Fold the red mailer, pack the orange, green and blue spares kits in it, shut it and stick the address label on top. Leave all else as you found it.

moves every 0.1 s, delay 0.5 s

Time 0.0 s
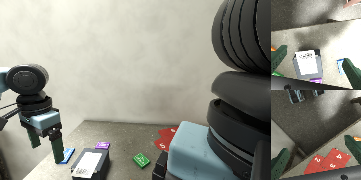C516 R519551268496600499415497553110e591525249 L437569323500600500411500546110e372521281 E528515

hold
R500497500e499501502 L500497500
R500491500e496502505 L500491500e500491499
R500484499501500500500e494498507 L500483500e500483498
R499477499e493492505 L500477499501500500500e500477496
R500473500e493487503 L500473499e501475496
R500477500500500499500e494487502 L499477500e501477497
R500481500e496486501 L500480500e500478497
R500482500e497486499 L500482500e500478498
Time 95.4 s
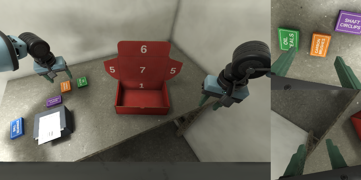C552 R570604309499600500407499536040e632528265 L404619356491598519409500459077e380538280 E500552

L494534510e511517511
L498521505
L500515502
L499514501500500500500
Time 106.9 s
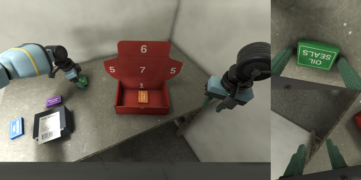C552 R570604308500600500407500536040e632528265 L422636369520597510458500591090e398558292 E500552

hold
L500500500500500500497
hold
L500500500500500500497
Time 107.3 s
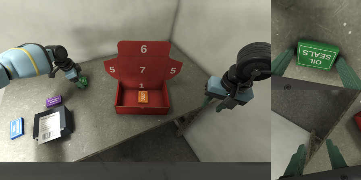C552 R570604308500600500407500536040e632528265 L422636369520597510458500591084e398558292 E500552

hold
L500500500500500500497
hold
L500500500500500500497
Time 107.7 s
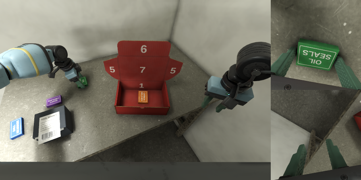C552 R570604308500600500407500536040e632528265 L422636369520597510458500591078e398558292 E500552

hold
L500500500500500500497
hold
hold
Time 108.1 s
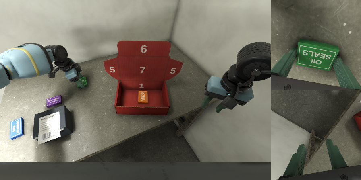C552 R570604308500600500407500536040e632528265 L422636369520597510458500591072e398558292 E500552

hold
L502479497e492483498
L504458494500501500500
L507451489500505500500
L512457481500511500500
L518462476500514500500
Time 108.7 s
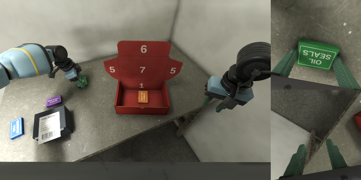C552 R570604308500600500407500536040e632528265 L422636369520597510458500591068e398558292 E500552

L523469471500514500500e486480491
L529478468499509500500e489482491
L533485467e492487493
L536492466500501499500e495490495
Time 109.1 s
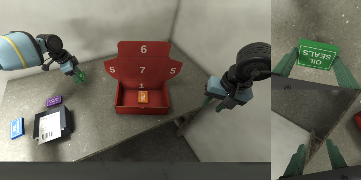C552 R570604308500600500407500536040e632528265 L426617364521597508466499594068e390546289 E500552

L539497466
L541498469
L542500473
L545500481500502500500
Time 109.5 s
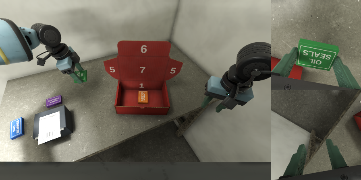C552 R570604308500600500407500536040e632528265 L438607350521598505479499598068e385538285 E500552

L548502488500504500500e526497518
L551503494499505499500e535498522
L552503499499505499500e540501522
L552504501500505500500e542503520
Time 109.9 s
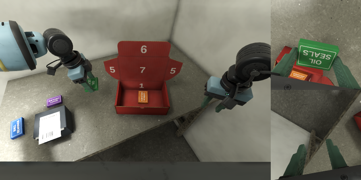C552 R570604309500600500407500536040e632528266 L456606337522598505479499598068e386537286 E500552

L552504501501505500500e545503518
L552504501500505500500
L553503501500505499500
L552505500500505500500
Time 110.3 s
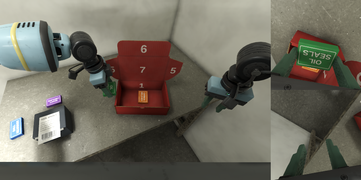C552 R570604308500600500407500536040e632528265 L478607333522597503486500599068e401536295 E500552

L552504501501505500500e549506506
L552504501501505500500e549505502
L549503500500505499500e549507500
L530502500e528504498
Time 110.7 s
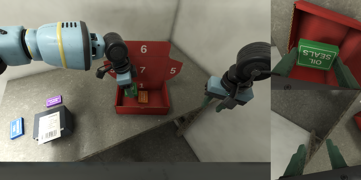C552 R570604308500600500407500536040e632528265 L501609334522598501494500600068e421539302 E500552

Le508502499
hold
hold
L500500500
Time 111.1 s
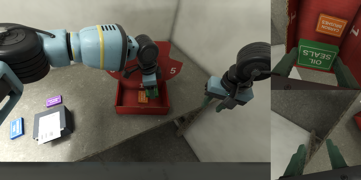C552 R570604308500600500407500536040e632528265 L524611334522598499502500600068e443542303 E500552

hold
hold
L500499501
hold
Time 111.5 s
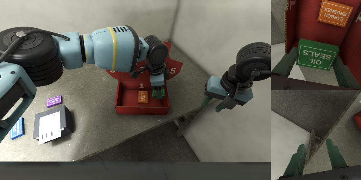C552 R571604309500600500407500536040e632528265 L526611335523597499502500600068e446543303 E500552

hold
hold
L499519499
L498537499
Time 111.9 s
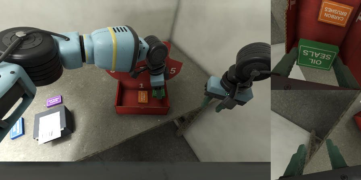C552 R570604308500600500407500536040e632528265 L526611335523597500502500600068e446543303 E500552

L498545500
L499542500
L500534499e506517498
L500523500501500500509
L499511500
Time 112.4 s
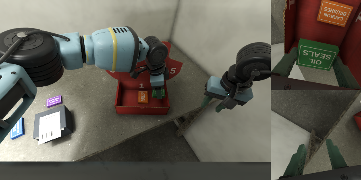C552 R570604309500600500407500536040e632528266 L526617335523597499502500600068e446548303 E500552

hold
hold
hold
hold
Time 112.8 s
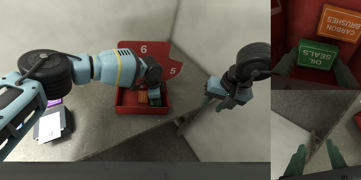C552 R570604308500600500407500536040e632528265 L525633334523597500502500600070e448556302 E500552

L500477501
L500454501
L496450500e490469504
L492458499499498501500e488472502
L483468500499488501500e481476501
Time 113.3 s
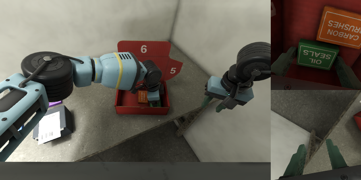C552 R570604308500600500407500536040e632528265 L525635334523597500502499600077e448556302 E500552

L474479500499477501500e473479500
L466489500498470501500e469482499
L461495499498469501497e467485498
L459497500498469501500e467485496
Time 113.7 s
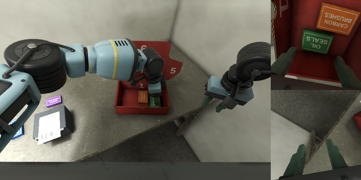C552 R570604308500600500407500536040e632528265 L524617335522597500502499600077e443544303 E500552

L459498500498468501500
L459497500498468502500
L459498499498468502500
L460498499498468501500e473488491
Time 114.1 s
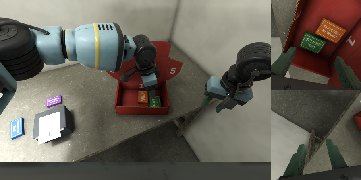C552 R570604308500600500407500536040e632528265 L512609334520598506466501594077e430536303 E500552

L460497499498469501497
L459497500498469502500
L459498500498468502500
L459498499498468501500e476492488
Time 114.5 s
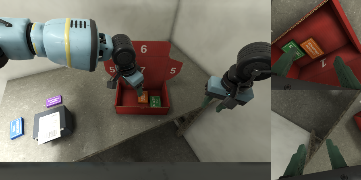C552 R570604308500600500407500536040e632528265 L491608334512599512422502563074e417531300 E500552

L459498499499469501500e478493488
L458498496499472502500e475495486
L456500492499476502500e471497483
L454501487500484501500e466498478
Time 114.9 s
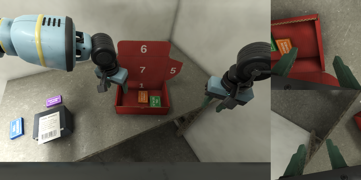C552 R570604308500600500407500536040e632528265 L475606333505599513403502525071e406527295 E500552

L452502482501492501500e461500472
L451504480501496501500e461501469
L451504479502496501500e461510464
L451504479502495501500e458519459
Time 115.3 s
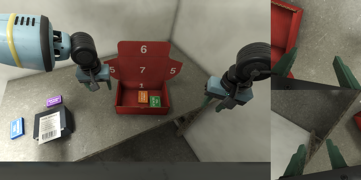C552 R570604308500600500407500536040e632528265 L457606332498599512402500480071e394525289 E500552

L450504479501495501500
L451504478501496501500e466522452
L451503479502495501500
L450505479501495501500
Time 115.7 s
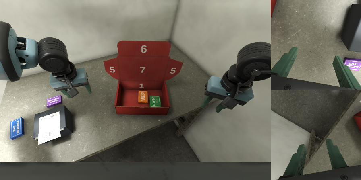C552 R570604308500600500407500536040e632528265 L436607324495599513405500467071e377527275 E500552

L450506478501495501500
L450503479502495502500
L451503479502495502500
L452505479501495501500
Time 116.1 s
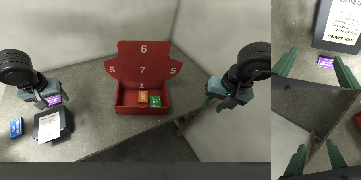C552 R570604309500600500407500536040e632528265 L414609314493599515408500461071e361536253 E500552

L454509480501495501500e498518455
L462516484501497501500e501517466
L472521488501498501500
L485514494
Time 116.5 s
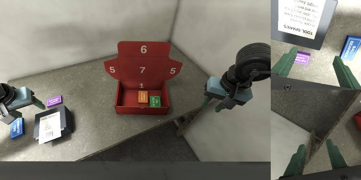C552 R570604309500600500407500536040e632528266 L392611305490598517411500454071e354544230 E500552

L495506497
hold
hold
L496519507500499500497
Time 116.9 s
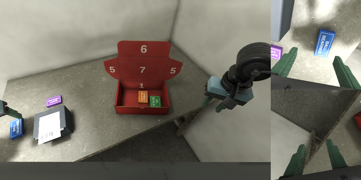C552 R570604308500600500407500536040e632528265 L374616297489598519414500449071e354551214 E500552

L493536513
L495533510500499500500
L498521504
L499515501
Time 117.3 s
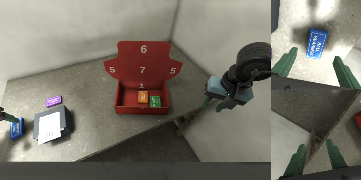C552 R570604308500600500407500536040e632528265 L371619295488597519415500448071e354551213 E500552

L500513501
L500508501
hold
hold
